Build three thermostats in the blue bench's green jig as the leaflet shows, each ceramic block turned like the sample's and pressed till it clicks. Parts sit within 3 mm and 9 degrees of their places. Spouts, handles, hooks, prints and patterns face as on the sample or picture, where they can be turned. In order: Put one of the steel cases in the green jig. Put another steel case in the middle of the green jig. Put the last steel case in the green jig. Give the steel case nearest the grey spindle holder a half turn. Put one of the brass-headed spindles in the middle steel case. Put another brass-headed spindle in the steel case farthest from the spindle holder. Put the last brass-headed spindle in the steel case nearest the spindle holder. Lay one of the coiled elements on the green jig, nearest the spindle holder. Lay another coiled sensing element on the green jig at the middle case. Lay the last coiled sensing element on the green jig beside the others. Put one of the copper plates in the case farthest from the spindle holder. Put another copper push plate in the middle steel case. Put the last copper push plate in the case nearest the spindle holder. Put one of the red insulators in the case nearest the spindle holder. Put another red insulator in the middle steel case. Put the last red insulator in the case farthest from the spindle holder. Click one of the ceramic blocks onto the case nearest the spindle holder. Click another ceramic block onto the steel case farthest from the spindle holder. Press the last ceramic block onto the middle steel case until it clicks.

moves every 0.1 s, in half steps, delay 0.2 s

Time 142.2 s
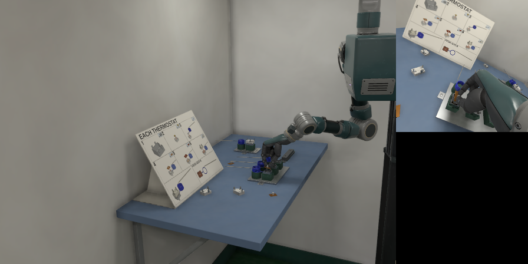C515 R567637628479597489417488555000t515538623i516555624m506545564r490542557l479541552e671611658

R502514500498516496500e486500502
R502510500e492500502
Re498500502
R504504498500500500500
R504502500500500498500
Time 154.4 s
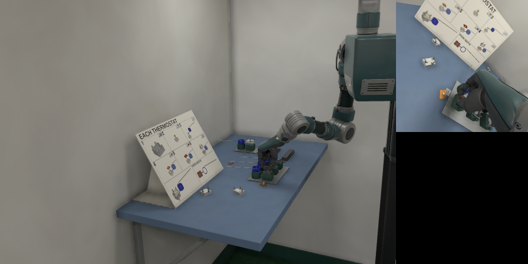C515 R565636623497600504410496544000t516540623i516555624m506544567r490542560l479540554e651612661

Rt499501501i500498501
Rt500503501i501496500
Rl501500501
Rt501504499i501495499l501500500
Rt501508497i501491497m500500498r500500498l501500498
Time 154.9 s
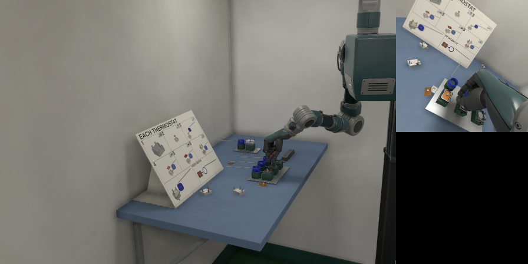C515 R570634633487599496412491546000t515540624i516553626m506544574r490541566l478539559e663608673

R496498488504492498500t501505498i501494498l500500499
R488496474508482494500t500500499i500500499m500500499r500499500
R477498454514468490500t500495500i499507501m500500502r500500502l500500501
R471506439520458486500t500494500i499507500
R467514429526450486500l500500501
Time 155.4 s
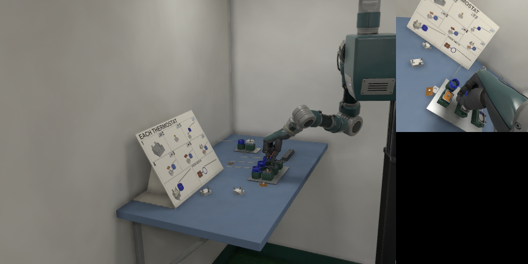C515 R569633630490599498408491539000t515540624i517553625m506544573r490540565l479539558e658609672

R465522429528448487500
R471530441522456492500
R481536456516468496500
R492532474508482498500
R498522486504492500500e490498504
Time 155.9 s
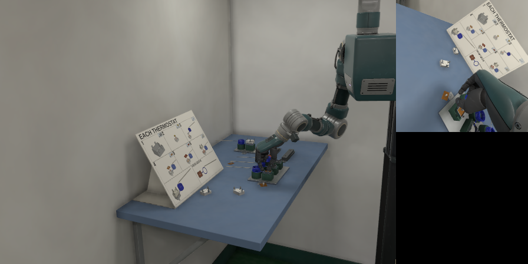C515 R561638615498599516400498499001t515535624i516559626m506544574r490540566l478539559e642609668

R500510494500498500500e494498506
R502504498
hold
hold
hold
